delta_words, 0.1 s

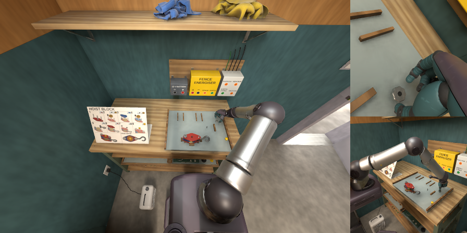R 373 810 625, 0 100 0, -40 0 92, 24, tips 15 19 124, 15 74 125, 6 43 74, -10 40 66, -21 39 59. Base. Camera 865, 0 78 63, 100 0 0

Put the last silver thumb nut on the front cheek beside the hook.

R down 16 tipaway 0 close 1t500500500i500501500m500501500r500500500l500500500 B500500500
